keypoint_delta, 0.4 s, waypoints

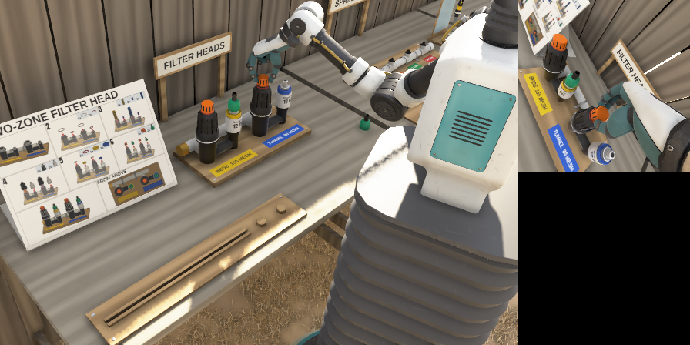R 63 770 1335, 0 100 -1, -97 0 23, 26, tips 15 26 124, 24 66 125, 7 67 125, -10 43 56, -22 41 51. Base. Camera 987, 4 65 76, 100 -6 0

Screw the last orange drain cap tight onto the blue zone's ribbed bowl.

R500502500471500483531501517t502525492i498487496m500487495r500500500l500500500 B500500500
